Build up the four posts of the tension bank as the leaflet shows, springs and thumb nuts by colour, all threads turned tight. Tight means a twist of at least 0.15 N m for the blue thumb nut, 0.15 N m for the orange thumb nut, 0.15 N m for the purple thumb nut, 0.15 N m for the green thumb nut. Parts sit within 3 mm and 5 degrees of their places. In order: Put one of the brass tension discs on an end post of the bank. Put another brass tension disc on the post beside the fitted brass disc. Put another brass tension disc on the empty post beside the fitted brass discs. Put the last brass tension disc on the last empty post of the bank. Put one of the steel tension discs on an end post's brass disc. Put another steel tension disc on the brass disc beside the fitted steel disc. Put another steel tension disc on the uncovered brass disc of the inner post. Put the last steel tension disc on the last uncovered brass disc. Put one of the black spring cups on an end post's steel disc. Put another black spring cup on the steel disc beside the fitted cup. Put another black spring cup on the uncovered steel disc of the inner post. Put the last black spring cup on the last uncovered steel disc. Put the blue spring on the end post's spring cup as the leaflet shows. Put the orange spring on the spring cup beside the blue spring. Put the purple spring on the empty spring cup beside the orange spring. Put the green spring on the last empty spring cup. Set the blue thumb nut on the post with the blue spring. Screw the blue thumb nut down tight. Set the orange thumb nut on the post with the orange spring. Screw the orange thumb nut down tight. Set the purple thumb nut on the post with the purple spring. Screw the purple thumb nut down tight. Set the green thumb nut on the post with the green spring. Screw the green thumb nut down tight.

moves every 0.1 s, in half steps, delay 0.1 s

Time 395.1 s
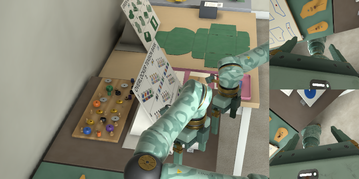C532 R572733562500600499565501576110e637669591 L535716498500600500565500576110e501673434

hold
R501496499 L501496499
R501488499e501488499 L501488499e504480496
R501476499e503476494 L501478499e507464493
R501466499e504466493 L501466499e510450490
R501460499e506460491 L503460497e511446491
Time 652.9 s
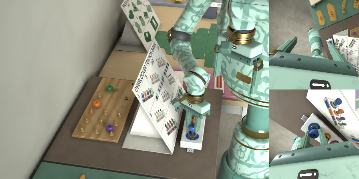C532 R548756586500600500443500582030e541695657 L561657506500600500433500575110e627598475

R502498498498618500500
R502498498500574500500
R502498498500528500500
hold
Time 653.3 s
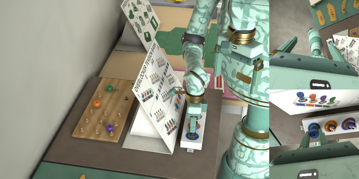C532 R548756586500600500517500599030e554699658 L561657506500600500433500575110e627598475

hold
R502498496500450500510
R502498496500400500508
R500498498500376500500
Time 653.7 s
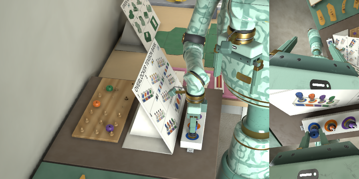C532 R548756586500600500506500600040e553698658 L561657506500600499433500575110e627598475

R500500500500374500500
R502500500500376500500
R502500500500376500500
R502500500500376498500
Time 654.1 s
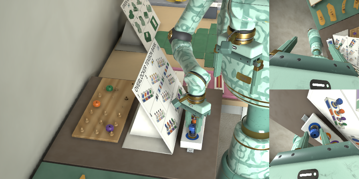C532 R549756585499600500425500567038e539694657 L561657505500600499433500575110e627598475

R502500502502376498500
R500500502502376500500
R502498500500376500500
R502498500500376500500
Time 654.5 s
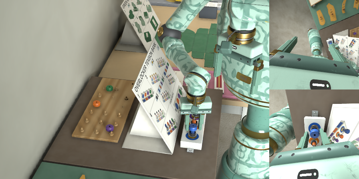C532 R549756585500600500401500483038e528690654 L561657505500600499433500575110e627598475

R502500502500376500500
R500500502500376500500
R500500502502376500500
R500498502502376500500
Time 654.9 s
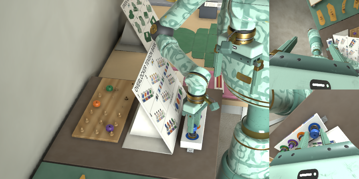C532 R549756585500600500452499413038e521686650 L561657505500600499433500575110e627598475

R500498502500376498500
R500498502500376498500
R500500502500374500500
R500500502500374500500
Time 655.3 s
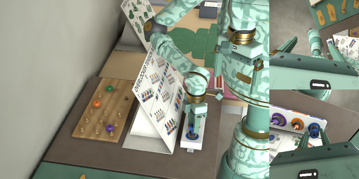C532 R549756586500600500538500407038e514681646 L561657505500600499433500575110e627598475

R500500500500376500500
R498498500500376500500
R498498502502384500500
R500500500502426500500
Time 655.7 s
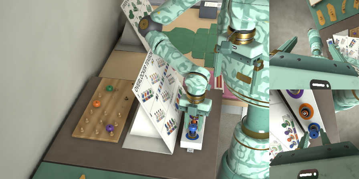C532 R549756586500600500596500473038e509676641 L561657505500600499433500575110e627598475

R502500500500472500500
hold
hold
R500500500500548500483
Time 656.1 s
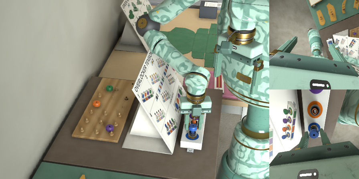C532 R549756586500600500600500505038e508675639 L561657505500600499433500575110e627598475

R500500500500596500500
R502500500500618500500
R502500500498620500500
R502500498498620500500
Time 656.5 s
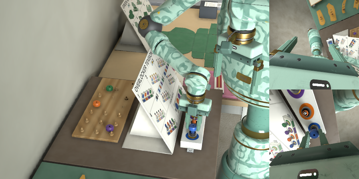C532 R549756586500600500583500444030e511679643 L561657505500600500433500575110e627598475

R502500498498620500500
R502500498500620500500
R502500498498618500500
R502498498498618500500
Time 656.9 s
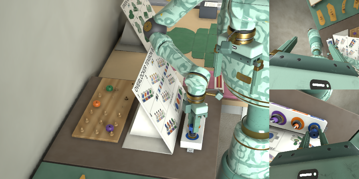C532 R549756586500600500521500402030e515682646 L561657505500600500433500575110e627598475

R502498498498620500500
R502498498498620500500
R502498498498618500500
R502498498498618500500
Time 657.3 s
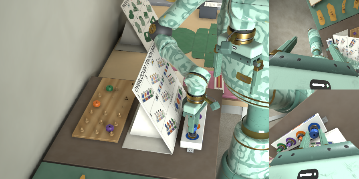C532 R549756585500600500440500420030e521686650 L561657505500600500433500575110e627598475

R502498498498620500500
R502498498498620500500
R502498498498614500500
R502498498498592500500
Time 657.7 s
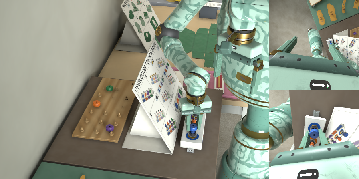C532 R549756585500600500400500493030e528690654 L561657505500600500433500575110e627598475

R502498498500568500500
R502498498500554500500
R502498498500550500500
R502498498500550500500
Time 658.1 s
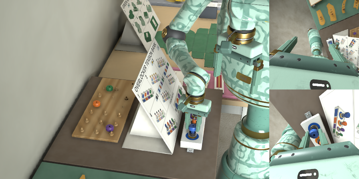C532 R548756585500600500414500551030e535693656 L561657506500600500433500575110e627598475

R502498498500550502500
R502498498500550502500
R502498498500552500500
R502498498500552500500
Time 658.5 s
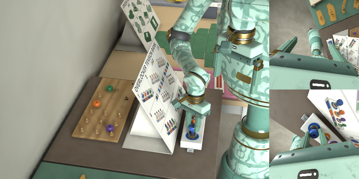C532 R548756586500600500435500576030e539695657 L561657506500600499433500575110e627598475

R502498498500550500500
R502498498498550500500
R502498498498550500500
R502498498500550500500
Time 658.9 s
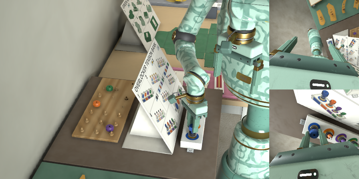C532 R548756586500600500471500596030e547697658 L561657506500600500433500575110e627598475

R502498498500552500500
R502498498500552500500
R502498498498548500500e526506500
R500500500500480500500
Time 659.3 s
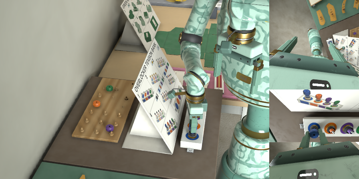C532 R548756586500600500503500600030e552698658 L561657506500600499433500575110e627598475

hold
hold
hold
hold
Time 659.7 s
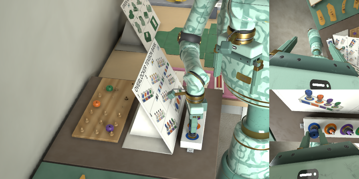C532 R548756586500600500495500600029e550698658 L561657505500600499433500575110e627598475

R502500500500522500500
R502500500500542500500
R502500500500534500500
R502500500500516500500
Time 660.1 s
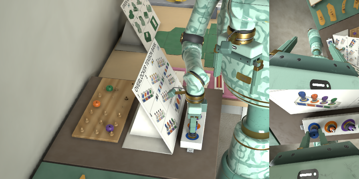C532 R548756586500600500513500599029e553699658 L561657506500600500433500575110e627598475

hold
hold
R502500500500502500510
R502500500500500500508
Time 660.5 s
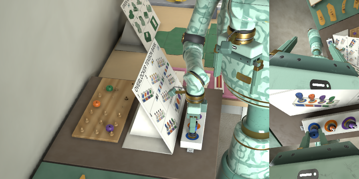C532 R548756586500600500515500599029e554699658 L561657506500600499433500575110e627598475

hold
hold
R498496500
R496480498
R491460489
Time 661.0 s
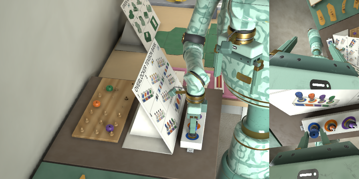C532 R548756586500600500515500599037e554699658 L561657505500600500433500575110e627598475

R472452464
R452452439500498500500
R433454418502494500500e466508406
R421456409502492500500
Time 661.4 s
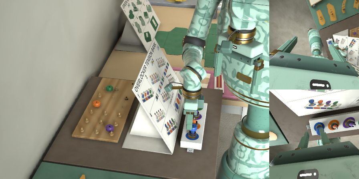C532 R543747579500600500514500599037e553700650 L561657506500600499433500575110e627598475

R414456407500494500500
R411458408500494500500
R407460414500492502500
R399466420500492502500
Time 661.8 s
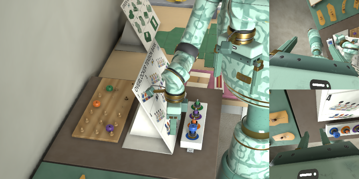C532 R525738560501600501509499600037e543699628 L561657505500600499433500575110e627598475

R386476437498492502500
R376486458498490502500
R370500494500490502500
R370510524500490500500
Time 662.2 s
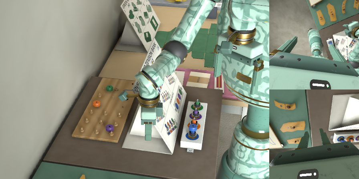C532 R503733546501600501503499600037e529689612 L561657505500600499433500575110e627598475

R371516546498490502500
R376518559498490502500
R385520575500490502500
R394522588500490502500
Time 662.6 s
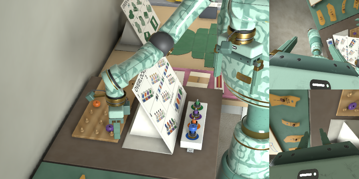C532 R477736553501600501496499600037e517680612 L561657505500600499433500575110e627598475

R411524605500490502500
R429526616500490502500
R450530625500490502500
R468532628500490500500
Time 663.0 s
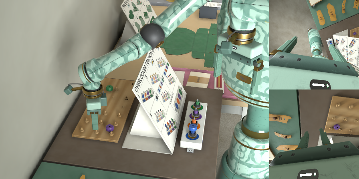C532 R457741576501600501487499599037e510677626 L561657505500600500433500575110e627598475

R480532631500492500500
R488532632500492500500
R494534632500492500500
R498534630500492500500
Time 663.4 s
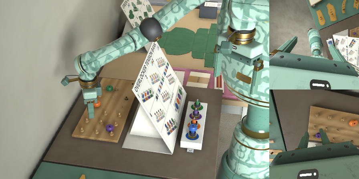C532 R453747600500600500482500598037e511678641 L561657505500600500433500575110e627598475

R502534630500492500500
R506534629500494500500
R507534621500494500500
R507536609
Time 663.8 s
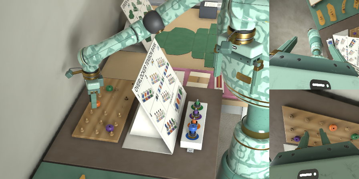C532 R453754627500600500476500597037e515678658 L561657505500600500433500575110e627598475

R507534577500498500500
R505532544502498500500
R501518518
hold
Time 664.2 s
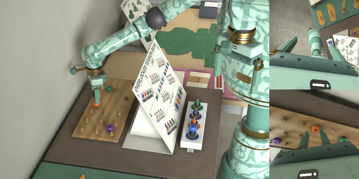C532 R454762644500600500474500597037e517678664 L561657506500600499433500575110e627598475

hold
R502500500
R502502500
R502514502
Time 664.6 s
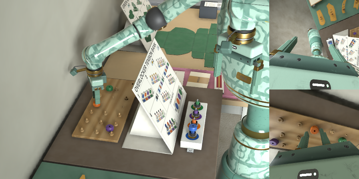C532 R454763645500600501474499597037e517678663 L561657506500600499433500575110e627598475

R500526502498500500500
R500528502
R500518502
R502510500
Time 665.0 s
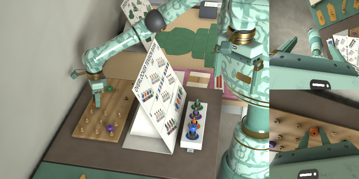C532 R454767645500600500474500597037e516679660 L561657505500600499433500575110e627598475

hold
hold
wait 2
R500498502500500500484
hold
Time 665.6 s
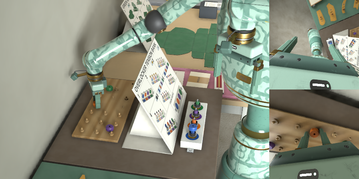C532 R454768645500600500474500597037e516679659 L561657505500600499433500575110e627598475

hold
hold
R500496500
R500478498
R502458494500498500500
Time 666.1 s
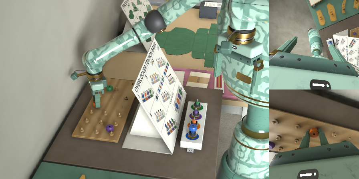C532 R454766645500600500474500597030e517679660 L561657505500600500433500575110e627598475

R506448472500490500500
R509448444500482500500
R513454411500472500500
R517460387500464498500
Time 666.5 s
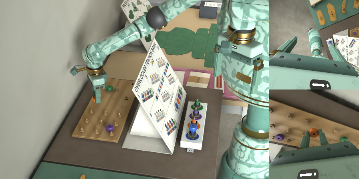C532 R455756635499600500462499593030e517678664 L561657506500600499433500575110e627598475

R520466375500458498500
R522470371500454498500
R522474371498450500500
R524474373498446500500
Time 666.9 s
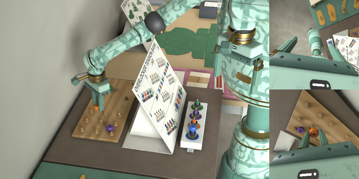C532 R459750612500600501438500578030e515679656 L561657505500600499433500575110e627598475

R526474373500444500500
R526474371500442500500
R528476371500438500500
R534478374498436500500
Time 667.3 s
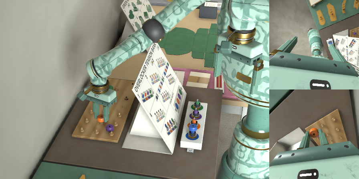C532 R464745585500600500411500546030e513680640 L561657505500600499433500575110e627598475

R540482376498436500500
R543484378500434500500
R553484383500432500500
R567484390500432500500
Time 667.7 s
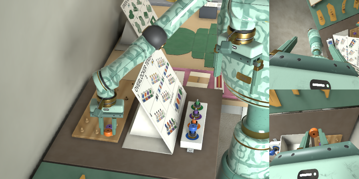C532 R474741556500600500400500494030e513677616 L561657505500600499433500575110e627598475

R586484405500432500500
R601484424498432500500
R615480453498432500500
R625476482500432500500
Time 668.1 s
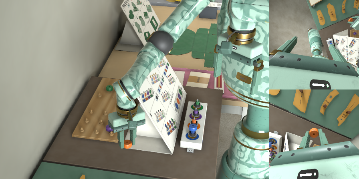C532 R491739540500600500412500452030e518678607 L561657505500600500433500575110e627598475

R625478516500434498500
R622484543502434498500
R610496571502436498500
R599508590502438498500
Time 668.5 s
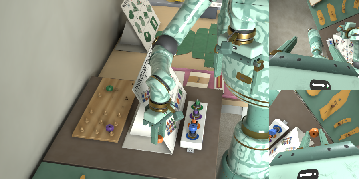C532 R517734544499600499445499416030e522685615 L561657505500600500433500575110e627598475

R586518603502440496500
R575524611502442498500
R567528614502446498500
R563532618502450498500
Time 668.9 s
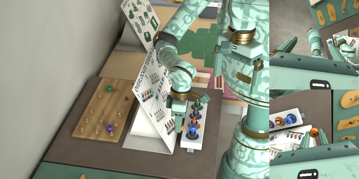C532 R534738565499600499485499401030e524689634 L561657505500600500433500575110e627598475

R559534618502454498500
R557534618502456500500
R551536609502462500500
R544538597500470498500e515478581
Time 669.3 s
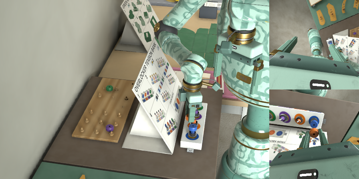C532 R546745589499600500519500402030e526688656 L561657506500600500433500575110e627598475

R530536568500478498500
R518530541500486500500
R507516518
hold
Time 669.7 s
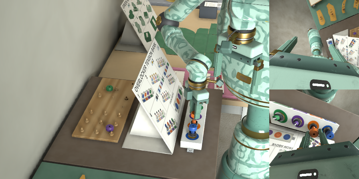C532 R552752601500600500533500406030e528684668 L561657506500600500433500575110e627598475

R500500500
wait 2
R500500502
hold
R500504502
R500508500
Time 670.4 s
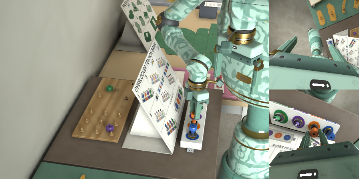C532 R552752602500600500533500405030e528684669 L561657505500600500433500575110e627598475

R500508500
R500508500
R500508500
R500508500
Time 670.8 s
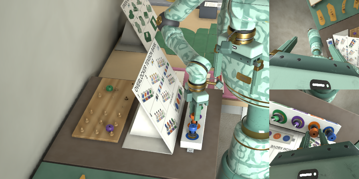C532 R552755602500600500533500405030e528684668 L561657505500600499433500575110e627598475

hold
hold
R502502500500546500500
R502502500500594500500
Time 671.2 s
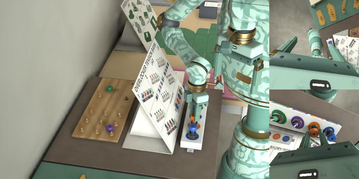C532 R552755602500600500530500405030e528684668 L561657505500600499433500575110e627598475

R502502500500616500500
R502502500500618500500
R502502500500618500500
R502502500500620500500e563518514
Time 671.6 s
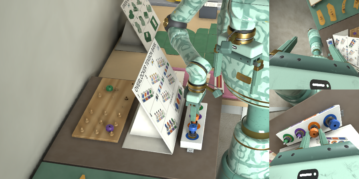C532 R552755602500600500451500413030e536687671 L561657506500600500433500575110e627598475

R502502498500620500500
R502502498500618500500
R502502498498618500500
R500502496498620500500
